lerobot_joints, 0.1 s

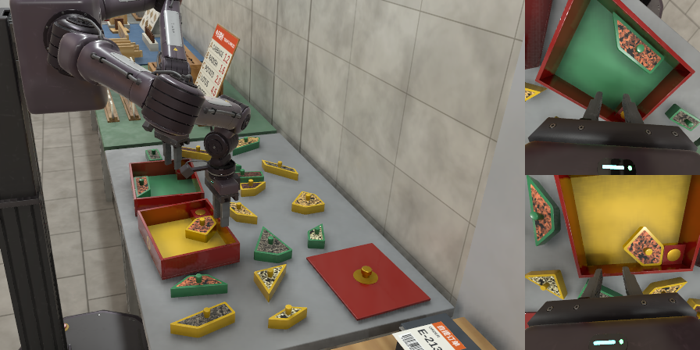R joints 74 62 -101 114 -69 -17 133, 374 -260 96, 0 0 -100, -11 99 0, 36. L joints 98 20 -132 120 -52 -11 -150, 318 89 97, 0 -1 -100, -46 89 -1, 36. Torso joints 830. Base. Camera 62 -1381 795, 31 84 -44, 94 -33 4
{"right_j1.pos": 73.8, "right_j2.pos": 62.2, "right_j3.pos": -101.5, "right_j4.pos": 113.5, "right_j5.pos": -68.7, "right_j6.pos": -17.2, "right_j7.pos": 132.6, "right_grip.pos": 33, "left_j1.pos": 97.9, "left_j2.pos": 20.1, "left_j3.pos": -131.6, "left_j4.pos": 119.8, "left_j5.pos": -51.5, "left_j6.pos": -11.5, "left_j7.pos": -149.9, "left_grip.pos": 33, "t1.pos": 829.5, "forward.pos": 0.0, "left.pos": 0.0, "turn_left.pos": 0.0}

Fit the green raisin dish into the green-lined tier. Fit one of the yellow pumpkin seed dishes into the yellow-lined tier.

{"right_j1.pos": 74.7, "right_j2.pos": 66.8, "right_j3.pos": -101.1, "right_j4.pos": 107.9, "right_j5.pos": -67.5, "right_j6.pos": -13.4, "right_j7.pos": 128.8, "right_grip.pos": 33, "left_j1.pos": 96.8, "left_j2.pos": 22.0, "left_j3.pos": -128.4, "left_j4.pos": 109.3, "left_j5.pos": -53.6, "left_j6.pos": -5.3, "left_j7.pos": -138.7, "left_grip.pos": 33, "t1.pos": 830.2, "forward.pos": 0.0, "left.pos": -0.1, "turn_left.pos": 0.0}
